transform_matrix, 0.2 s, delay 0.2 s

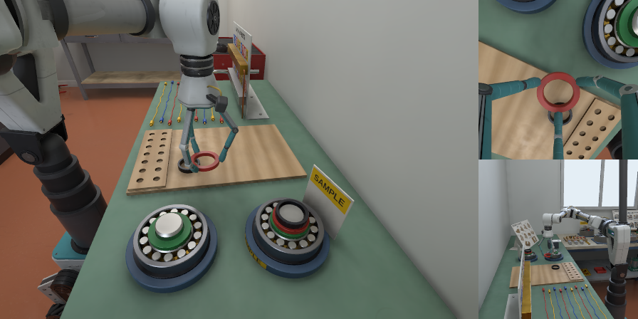R 522 -177 948, 0 1 -100, -100 -6 0, 66, tips 0 -39 198, 34 20 199, -34 20 199. Base. Camera 577 -606 1270, 5 80 -60, 100 -4 3
matrix: 0.065 -0.998 0.002 0.522 -0.998 -0.065 0.008 -0.177 -0.008 -0.002 -1.000 0.948; gripper: 0.066; thumb: 0.000 -0.039 0.198; index: 0.034 0.020 0.199; middle: -0.034 0.020 0.199
base: 0.000 0.000 0.000

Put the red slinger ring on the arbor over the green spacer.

matrix: 0.056 -0.998 -0.001 0.488 -0.998 -0.056 0.002 -0.289 -0.002 0.001 -1.000 0.948; gripper: 0.051; thumb: 0.000 -0.020 0.195; index: 0.010 0.006 0.193; middle: -0.010 0.005 0.193
